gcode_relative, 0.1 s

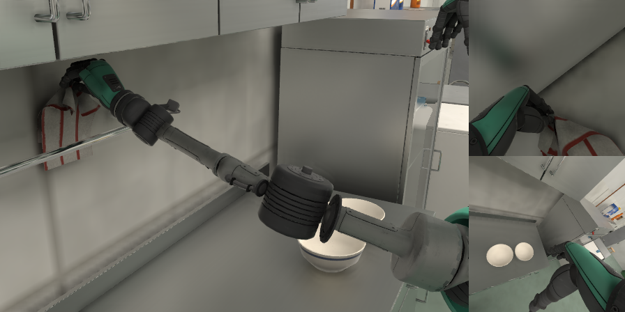R 430 30 1426, 0 0 -100, 100 0 0, 96, tips 15 -12 123, 21 106 124, 4 106 125, -13 107 122, -28 104 102. L 598 799 1356, 69 69 -23, -17 -16 -97, 0, tips 14 -41 124, 22 -53 126, 3 -52 126, -12 -47 122, -28 -49 109. Camera -459 731 1548, 91 -24 -33, -25 -97 0

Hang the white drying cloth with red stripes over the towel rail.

T2 G91 G1 X-7.2 Y-7.3 Z-7.5 A-2.1 B2.0 C0.1 S0.0
